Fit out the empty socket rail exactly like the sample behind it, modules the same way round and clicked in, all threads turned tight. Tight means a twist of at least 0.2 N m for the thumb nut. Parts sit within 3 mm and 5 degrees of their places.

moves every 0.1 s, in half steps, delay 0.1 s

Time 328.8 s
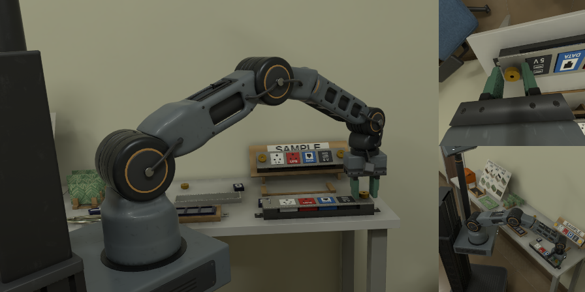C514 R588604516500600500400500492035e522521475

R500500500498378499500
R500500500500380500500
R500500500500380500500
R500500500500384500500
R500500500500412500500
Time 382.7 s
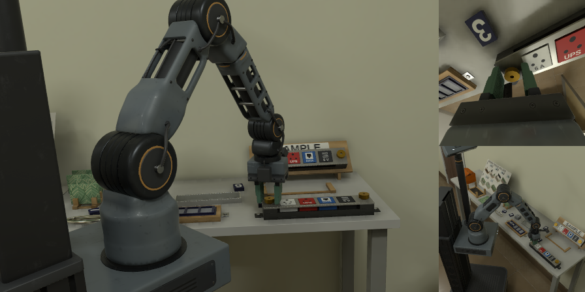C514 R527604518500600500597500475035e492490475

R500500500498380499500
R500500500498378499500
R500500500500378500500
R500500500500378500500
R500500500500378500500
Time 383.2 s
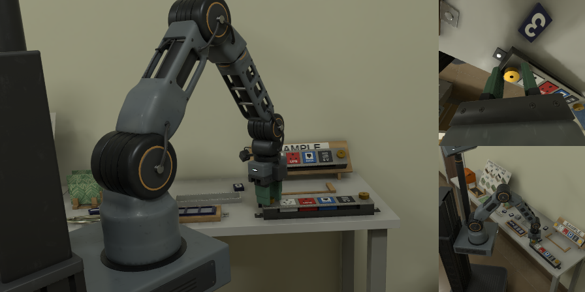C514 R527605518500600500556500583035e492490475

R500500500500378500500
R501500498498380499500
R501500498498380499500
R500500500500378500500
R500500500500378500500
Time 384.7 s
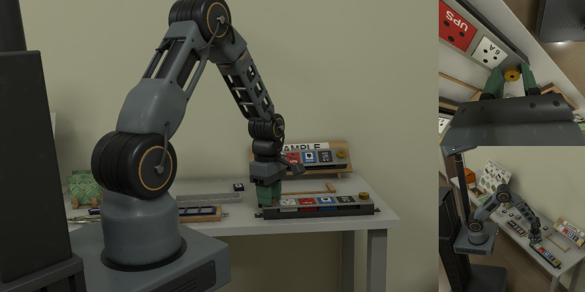C514 R527604518500600500443500418035e492490475

hold
hold
hold
hold
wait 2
R502498501500550500500
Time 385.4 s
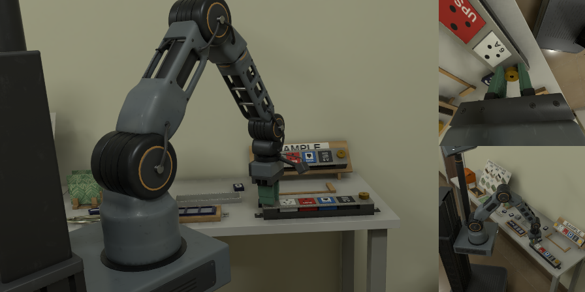C514 R527605518500600500453499412024e492490475

R502498501500600500500
R502498501501620498500
R500500500501622498500
R500500500501622498500
R500500500501620498500
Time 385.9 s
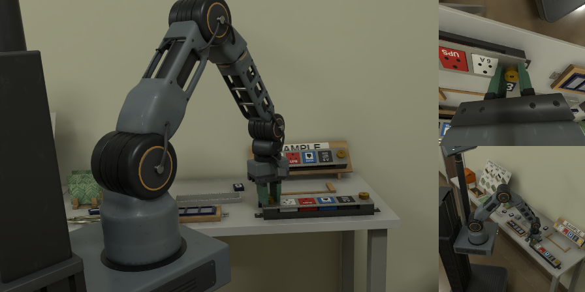C514 R527605518500600500404500472024e492490475

R500498500501620498500
R500498500501622498500
R500498500501622498500
R500498500501622498500
R500500500500622500500
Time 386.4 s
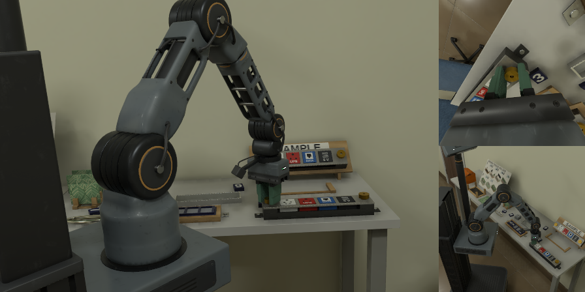C514 R527605518500600500433500574024e492490475

R500500500500622500500
R500500500500622500500
R500500500500622500500
R500500500501620498500
R500500500501616498500
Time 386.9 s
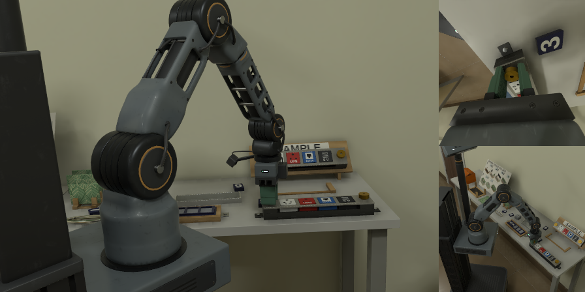C514 R527605518500600500537501593024e492490475

R499500502500596500500
R499500502502574501500
R499500502503566499500
R499498502501566498500
R500498500500566500500
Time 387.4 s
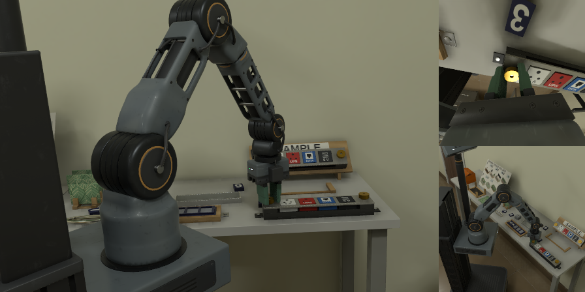C514 R527605518500600500593500536024e492490475

R500498500500568500500
R500498500502570501500
R500498500500566500500
R500500500500544500500
hold
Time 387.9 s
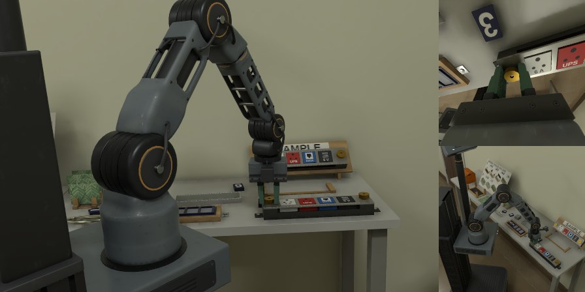C514 R527605518500600500598500478026e492490475

hold
R500500500
R500500500500502500519
hold
hold
hold
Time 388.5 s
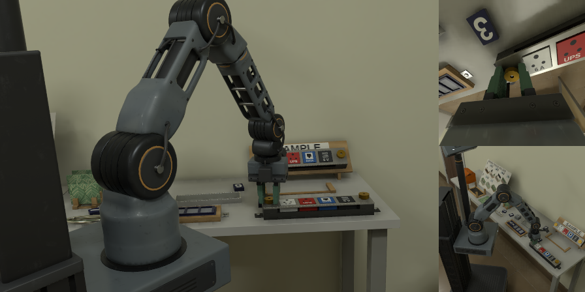C514 R527605518500600500596500471028e492490475

hold
hold
hold
hold
R500478500
R501456498
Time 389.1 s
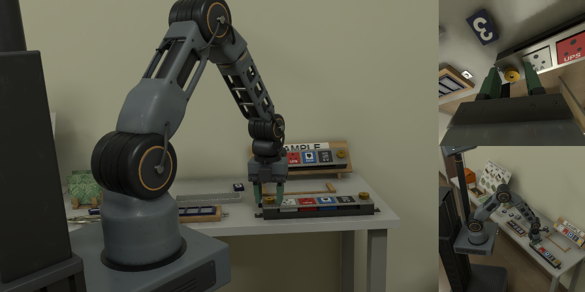C514 R527603518500600500595500470045e491490475

R496434492503500497500
R494424483507500492500
R488424464516500485500
R483432447523500479500
R479440441526500476500
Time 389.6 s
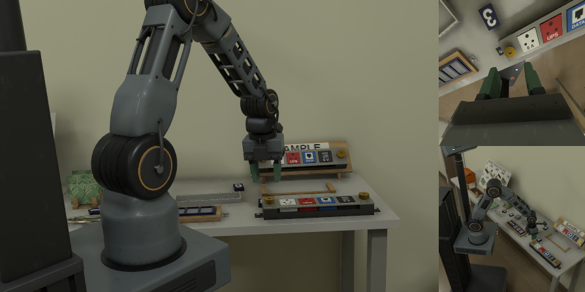C514 R525586513508599509595495470045e483480464

R480448446524500477500
R486462457520500482500
R491474471513500488500
R495488485
hold
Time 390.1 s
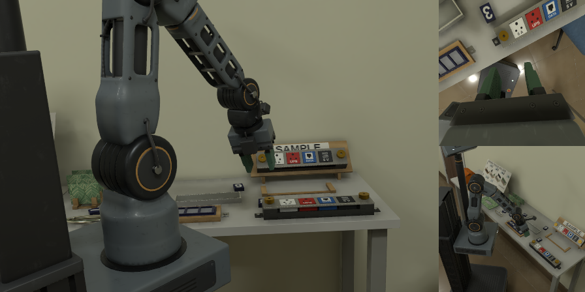C514 R521575501525593526593484468045e465472442

R502500501500500500500
hold
R500500500
hold
hold
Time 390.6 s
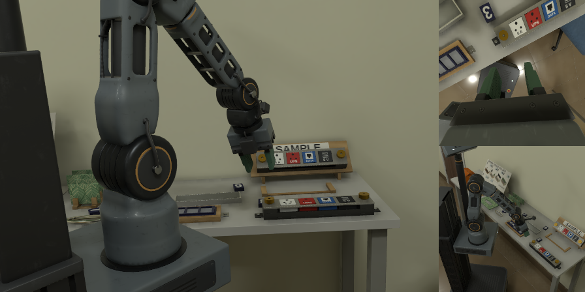C514 R521575501525593526593484468045e466472442

hold
hold
hold
hold
hold
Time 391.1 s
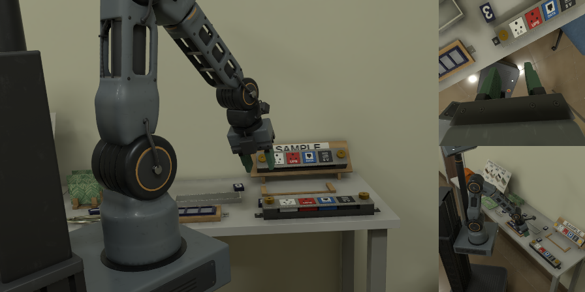C514 R521576501525593526593484468045e466472442

done
